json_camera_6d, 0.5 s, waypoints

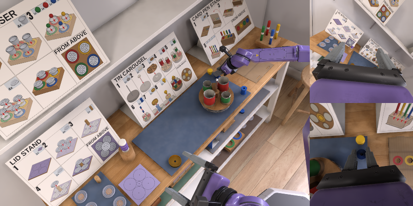R 337 -167 1489, -36 23 91, 60 -69 41, 28. L 66 185 730, -67 -30 68, 44 -90 5, 94. Camera 1173, -15 -60 -79
{"right": {"position": [0.337, -0.167, 1.489], "rotation": [-0.715, -0.691, -0.108, 0.601, -0.685, 0.411], "gripper": 0.028}, "left": {"position": [0.066, 0.185, 0.730], "rotation": [-0.595, -0.333, -0.732, 0.443, -0.895, 0.048], "gripper": 0.094}}

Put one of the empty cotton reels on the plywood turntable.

{"right": {"position": [0.306, -0.197, 1.432], "rotation": [-0.776, -0.611, -0.159, 0.482, -0.737, 0.474], "gripper": 0.018}, "left": {"position": [0.066, 0.185, 0.730], "rotation": [-0.594, -0.333, -0.732, 0.442, -0.896, 0.048], "gripper": 0.094}}
